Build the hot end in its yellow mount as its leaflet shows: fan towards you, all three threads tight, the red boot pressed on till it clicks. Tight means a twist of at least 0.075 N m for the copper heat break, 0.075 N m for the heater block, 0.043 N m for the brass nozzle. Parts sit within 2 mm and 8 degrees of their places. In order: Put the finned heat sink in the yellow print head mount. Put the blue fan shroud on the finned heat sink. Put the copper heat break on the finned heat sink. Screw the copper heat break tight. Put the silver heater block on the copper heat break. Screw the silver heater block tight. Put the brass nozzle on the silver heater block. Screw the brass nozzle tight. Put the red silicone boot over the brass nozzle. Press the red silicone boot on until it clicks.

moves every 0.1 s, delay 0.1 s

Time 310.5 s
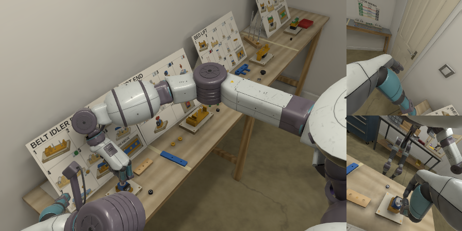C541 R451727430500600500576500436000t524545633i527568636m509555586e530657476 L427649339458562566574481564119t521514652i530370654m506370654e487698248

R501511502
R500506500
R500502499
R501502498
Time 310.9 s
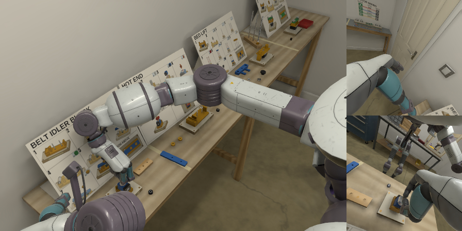C541 R451731430500600500576500435000t524545633i527568636m509555586e530659476 L427649339458562566574481564119t521514652i530370654m506370654e487698248

R501502498
R500502499
R500503500
hold
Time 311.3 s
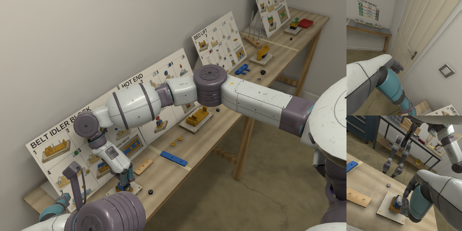C541 R451731430500600500576500435000t524545633i527568635m509555586e530659476 L427649338458562566574481564119t521514652i530370654m506370654e487698248

R500503501
hold
hold
hold
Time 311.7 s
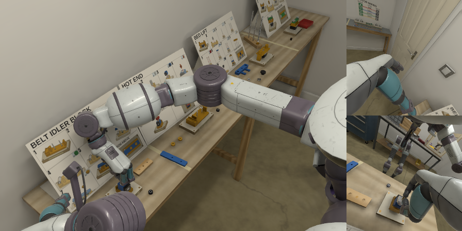C541 R451731430500600500576500435000t524545633i527568635m509555586e530659476 L427649338458562566574481564119t521514652i530370654m506370654e487698248

hold
R499499499e499496499
R499497498
R499497498
R500498499
hold
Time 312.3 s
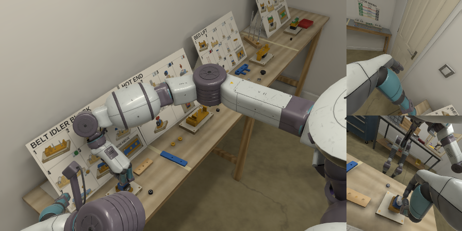C541 R451730429500600500576500435000t524545633i527568636m509555586e530658476 L427649339458562566574481564119t521514652i530370654m506370654e487698248

hold
hold
R501502501
R501503502
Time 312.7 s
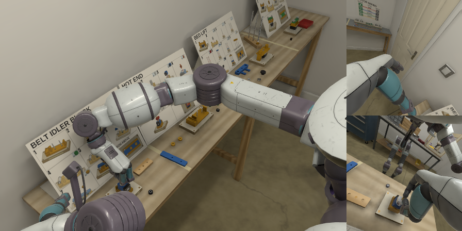C541 R451730429500600500576500435000t524545633i527568636m509555586e530658476 L427649339458562566574481564119t521514652i530370654m506370654e487698248

R501503502
hold
hold
hold
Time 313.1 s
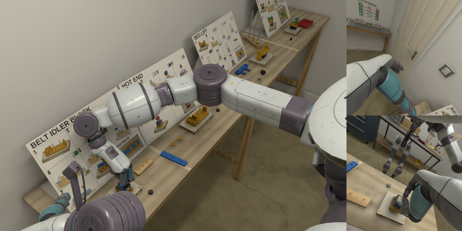C541 R451731430500600500576500435000t524545633i527568635m509555586e530659476 L427649339458562566574481564119t521514652i530370654m506370654e487698248

R500500500t500501500
R500499500t500500501i500499500
Rt500499500i500501500
R500500500500497500500t500502499i500499499m500500507
R500502500500483500500t501506498i501496498m500499505
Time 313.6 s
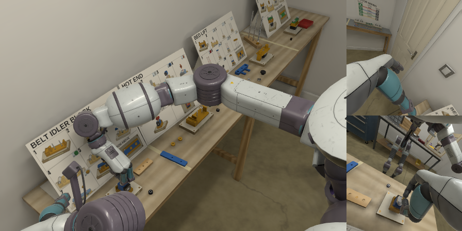C541 R451731430500600500577500436000t524544633i527568635m509554588e530658476 L427649339458562566574481564119t521514652i530370654m506370654e487698248

R500504500500471500500t501509496i501492496m500500499e485497480
R500504499500476499500t502510496i502491496m500500496
R499504500t501509496m500500496
R500504501501498500500m500500496
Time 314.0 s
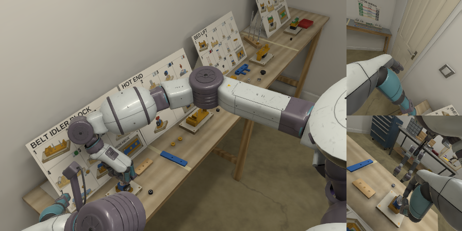C541 R451731429500600499592499460000t525545634i528568636m509554587e526658470 L427649338458562566574481564119t521514652i530370654m506370654e487698248

R500504502501501500500m500500496
R500504502500510500500
R499505501500523500500m500500496
R499505501500538500500e520505526
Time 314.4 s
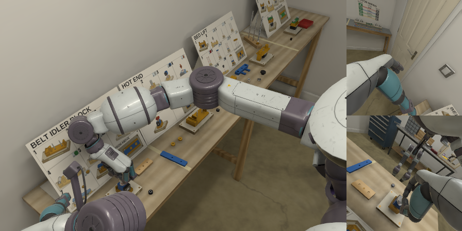C541 R451731430500600500585500448000t524545634i528567636m509554582e528659473 L427649338458562567574481564119t521514652i530370654m506370654e487698248

R499505502500550500500e529504536
R499505503499556500500m500501498e538503544
R500505503498558501500e545502548
R500505503498558501500e547497546
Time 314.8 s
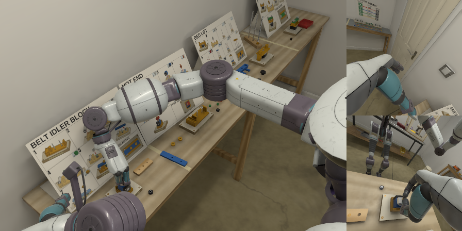C541 R450731430501600502539501408000t523545633i528567635m509555579e536659483 L427649338458562567574481564119t521514652i530370654m506370654e487698248

R500505503499557501500e549491542
R501505502498552501500e542486534
R501505502498546502500e535480526
R501505502498541502500e527474518
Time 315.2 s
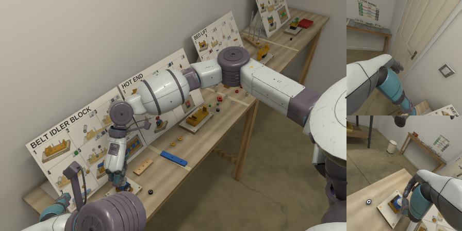C541 R450731431501600501459502409000t523545633i528568636m509555579e556651500 L427649338458562567574481564119t521514652i530370654m506370654e487698248

R501504502499534502500
R501505501499529501500
R501505501499527501500
R501505501500526501500e500460493 Le500500499
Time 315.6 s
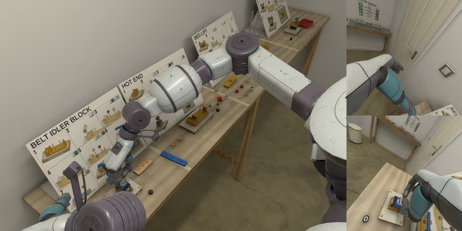C541 R450731431500600500424500435000t523545633i528568636m509555579e560639502 L427649338458562567574481564119t521514652i530370654m506370654e487698248

R502505501500525500500e495461489
R502505500500524500500e497477493
R502505500500524500500e503500502
R502505501500524500500e505519508
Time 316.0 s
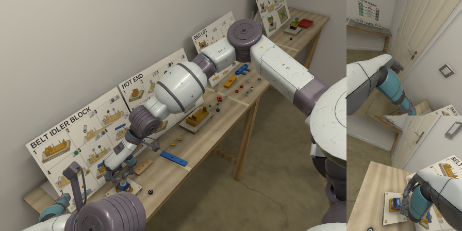C541 R450731431500600500407500463000t523545633i528568636m509555579e560629500 L427649338458562567574481564119t521514652i530370654m506370654e487698248

R501505501500526500500e505533510 Le500501500
R501505500501534500500e501544508
R501505500501543500500e491541500
R501505500501550501500e478526488
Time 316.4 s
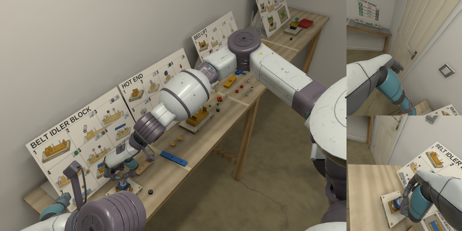C541 R451731432501600499400501508000t523545633i528567636m509555579e560643503 L427649339458562566574481564119t521514652i530370654m506370654e487698248

R501505499501554501500t503509496i501492496e467513478
R501504499502556500500t501504498i500496498e459507469
R501504499502557499500t500499500i500500499e455510464
R501503499502542499500i500501500e465507470
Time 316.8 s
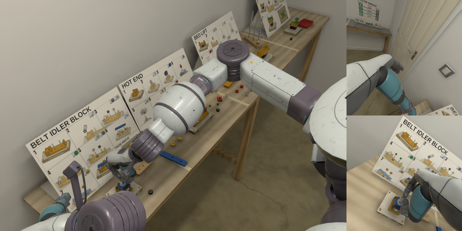C541 R451731432499600498433501574000t523544633i528567636m509555579e547647493 L427649338458562566574481564119t521514652i530370654m506370654e487698248

R501502499502521499500t500499500
Rt500498501i500501501
R501501500t500497500i500503500
Rt500493501i499508500m500499502
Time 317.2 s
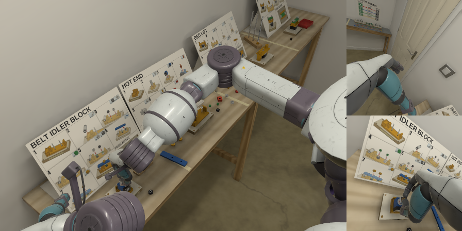C541 R452732432500600499448500585000t523542633i528570636m509555579e543648489 L427649339458562566574481564119t521514652i530370654m506370654e487698248

Rt501494500i499509500m500499507
Rt501498500i499505500m500498509
Ri499502500m500499509
R500500500500499500500t500502500m500501507
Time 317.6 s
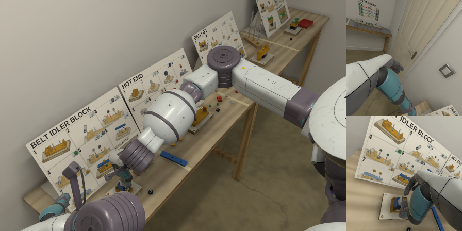C541 R451732431500600500448500585007t524538634i527577636m509553588e542648489 L427649338458562566574481564119t521514652i530370654m506370654e487698248

R500500500500483500500
R499500501500461500500e529492525
R500499502499447500500m500500501
R500499502499444501500e542493532
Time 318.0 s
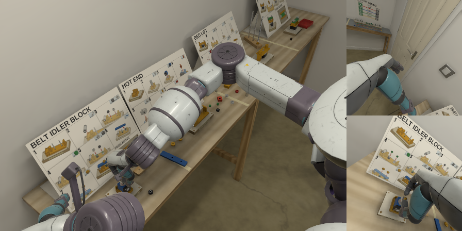C541 R451732431501600501417501556007t524539634i527578636m509555592e551646496 L427649338458562567574481564119t521514652i530370654m506370654e487698248

R500499501498448501500
R499500500498455501500e527488517
R498499500498460500500
R498499500498463500500e512486506
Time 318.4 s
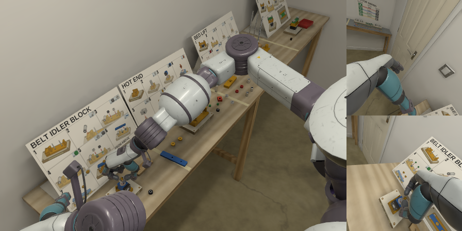C541 R451731431501600501400501494006t524539634i527578636m509554592e561642503 L427649339458562567574481564119t521514652i530370654m506370654e487698248

R500501500498467500500
R499499501498471501500
R499499501499472500500
R499500500499472500500e501521503
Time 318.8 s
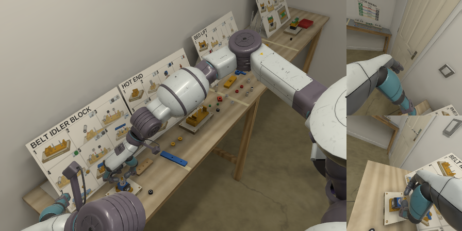C541 R451732431500600501412501453006t524539634i527578636m509554592e563641504 L427649339458562566574481564119t521514652i530370654m506370654e487698248

R498500499499471500500e500538503
R499501499499470500500e498548501
R499499499498468500500
R500500499499466499500
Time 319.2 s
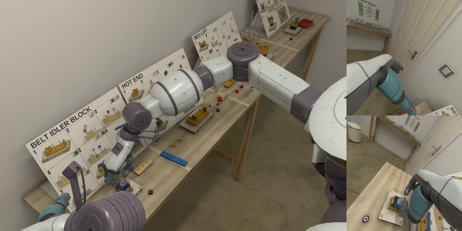C541 R450731431499600501439500421006t524539634i527578636m509554592e562656504 L427649339458562566574481564119t521514652i530370654m506370654e487698248

R500500499499462499500
R499500498500457499500
R500501498500451499500e461515470
R500500498500445499500
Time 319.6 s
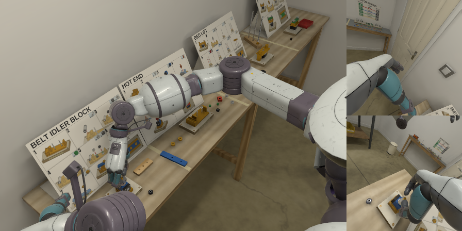C541 R450732431499600500493500400006t524539634i527578636m509554592e552665497 L427649339458562566574481565119t521514652i530370654m506370654e487698248

R500500498501441499500e450501455
R500500497501440499500i500499500
R501500497502440498500t500504500i500496500e454492450
R502501498502440498500t500505500i500495500
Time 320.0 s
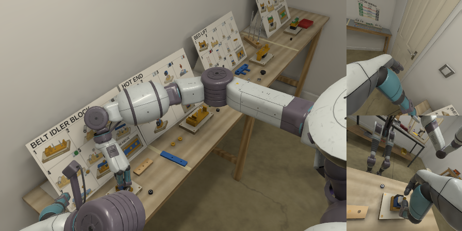C541 R451732430498600498568500426005t524540634i527576636m509554592e534666479 L427649339458562566574481565119t521514652i530370654m506370654e487698248

R501500499502454499500i500495500e471490465
R500500500502477499500t500503500i501495500
Rt500503500i501494500
R501501501502499499500t500499499i500499499
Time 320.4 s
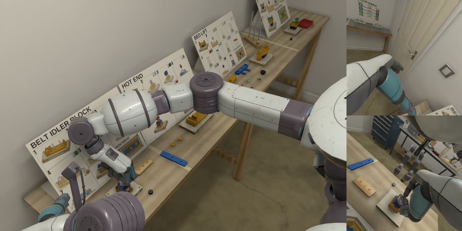C541 R451732430499600499592500460000t524544634i527570636m509554592e527663471 L427649338458562566574481564119t521514652i530370654m506370654e487698248

R500501500501506499500t501502498i501497498m500500499
R499502500501517500500t501506496i501495496m500500496
R499501501500532500500t501508496i501493496e516505521
R500501501500545500500m500500496
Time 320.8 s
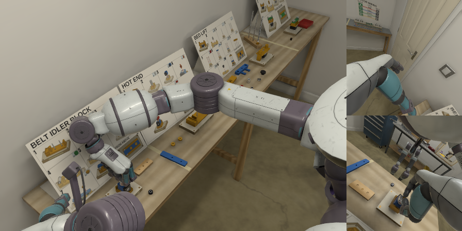C541 R451732429500600501581500441000t524545632i527569634m509554589e530665474 L427649338458562567574481564119t521514652i530370654m506370654e487698248

R500501502499554500500m500500496e535506541
R500501502499557501500m500500496
R499501503499558501500t502507498m500500496e548501547
R500501502499558501500m500500496
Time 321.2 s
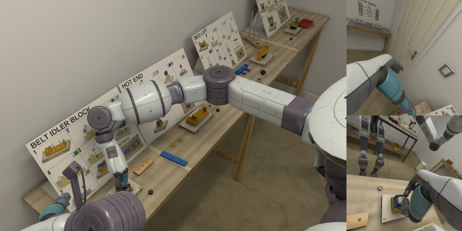C541 R450732430501600502517502402000t523545632i527569634m509555584e544666490 L427649339458562567574481564119t521514652i530370654m506370654e487698248

R500501502498554502500e545491538
R501501501498548502500i501493497m500500496
R501501501498543502500
R501501501499538502500e524480517
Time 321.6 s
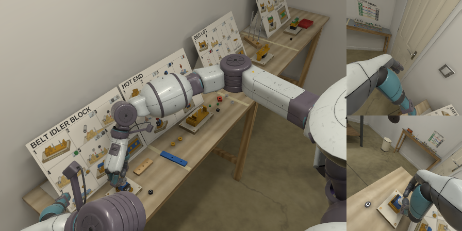C541 R450732431501600501451501413000t523545632i527569635m509555579e559661502 L427649339458562567574481564119t521514652i530370654m506370654e487698248

R501501501499533502500m500501499e516469511
R501501500499530501500
R501501501500529501500
R502501500500529501500e507489504
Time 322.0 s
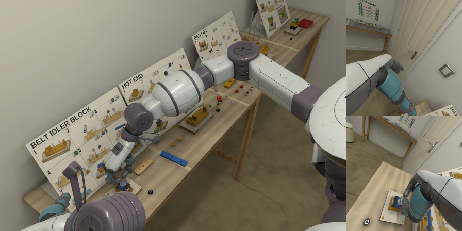C541 R450732431501600500418501442000t523545632i527569635m509556578e563649505 L427649338458562567574481564119t521514652i530370654m506370654e487698248

R502502500500529501500e506508504
R501502500500529500500e506526504
R501502500501531500500e504537502
R501502499501537501500t503508497e500552497
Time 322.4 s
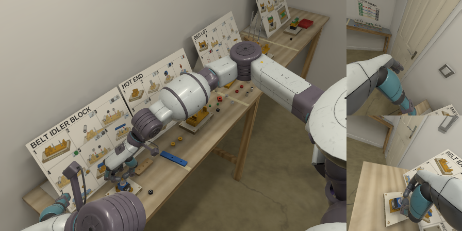C541 R451732431501600499402501479000t523545632i527569635m509556578e566656507 L427649339458562566574481564119t521514652i530370654m506370654e487698248

R501502499501545501500e492557490
R501502500501552500500
R500502500502555500500t502506497i501493497
R500501499503557500500t501503499i501497499e457514467
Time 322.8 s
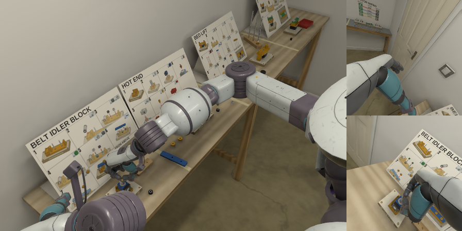C541 R451732432500600498411501545000t524546632i527569635m509556578e559673501 L427649339458562566574481564119t521514652i530370654m506370654e487698248

R501501498503556499500t500499500i500500499
R501500498502540499500i500501500e466508471
R501499499502518499500t500499500
Rt500499500i500502500
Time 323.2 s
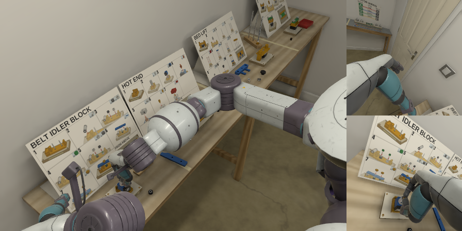C541 R451732431500600498448501585000t523544632i527570635m509556578e547677491 L427650338458562566574481564119t521514652i530370654m506370654e487698248

Rt500497500i499503500
Rt500495500i499506500m500499503
R499500499i499505500m500499507
Rm500500507
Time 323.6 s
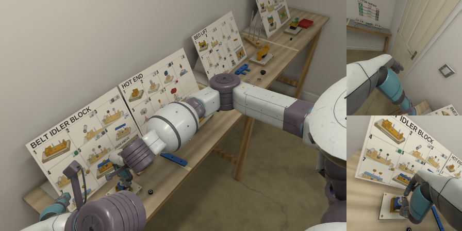C541 R452732431500600500447500585005t523540632i526576635m509555582e547676491 L427649339458562566574481564119t521514652i530370654m506370654e487698248

Rm500500508
R500500500500499500500t501500501i500501500m499500507
R500500501500482500500m499500506
R499500501500459500500m500500503e531489527
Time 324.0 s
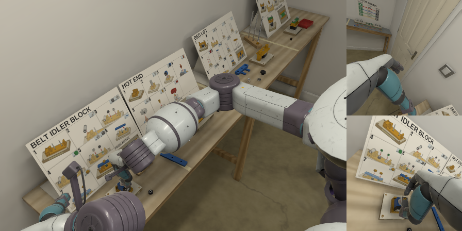C541 R451732431500600500441500581006t524539633i526577635m508554591e548676492 L427649338458562566574481564119t521514652i530370654m506370654e487698248

R500500502500445500500
R501499501499442501500e543487533
R500500501498447501500e536485527
R499498500498453501500e526482519
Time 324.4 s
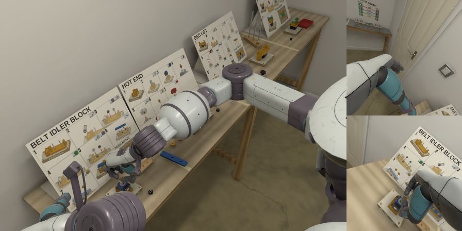C541 R451732431501600502402501518006t524540633i526578635m509554592e562670504 L427649339458562567574481564119t521514652i530370654m506370654e487698248

R498499500498457500500
R499500500498460500500
R499500501497463500500
R499498501497465500500e503497502
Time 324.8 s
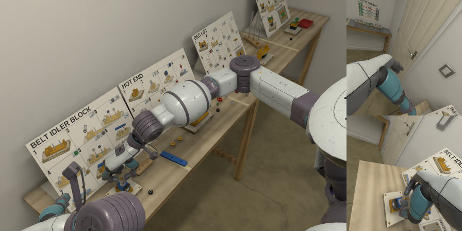C541 R451732431501600502407501463006t524540633i526578635m509554592e567667507 L427649338458562567574481564119t521514652i530370654m506370654e487698248

R498498500498466500500
R498499499499465500500
R499500498499465500500e486507491
R499500499499464500500
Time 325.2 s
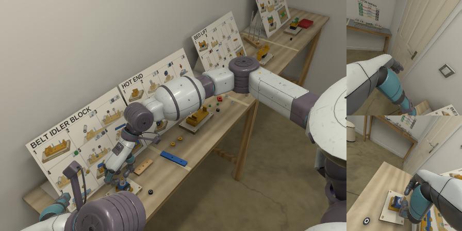C541 R450732431500600501435501424006t524540633i526578635m509554592e564668505 L427649339458562566574481564119t521514652i530370654m506370654e487698248

R499500499499461499500e476509483
R500501499499457499500
R499499498500453499500
R500501497500447499500e455503464
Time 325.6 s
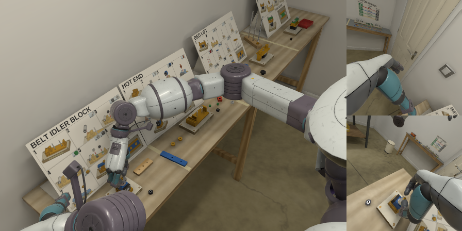C541 R450732431499600500487500401006t524540633i526578635m509554592e554672497 L427649339458562566574481564119t521514652i530370654m506370654e487698248

R500500497500442499500
R500499498501440499500
R501500498502439498500t500503500i500498500e452491450
R501500498502439498500t500505500i501495500e457484452
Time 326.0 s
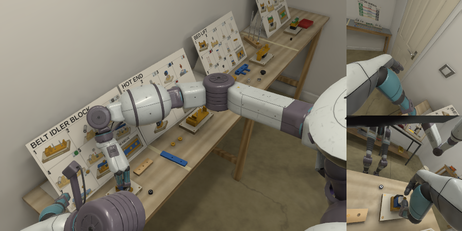C541 R451732430498600499563500422005t524540633i526577635m509554592e536672480 L427649339458562566574481565119t521514652i530370654m506370654e487698248

R501500498502448498500e467480462
R501500499502470499500t500503500i501495500
Rt500503500i500495500
Rt500498500i500495500
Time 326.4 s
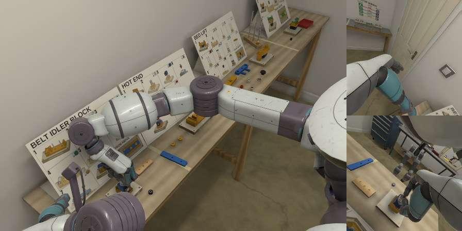C541 R451732430499600499592500460000t524544634i527571636m509554592e528667471 L427649338458562566574481564119t521514652i530370654m506370654e487698248

R500500501501504499500t500501499i500499499
R499501500501513499500t501505497i501497497m500500497
R499502500500527500500t501509495i501495496m500499496e511506515
R499501501500542501500m500500496
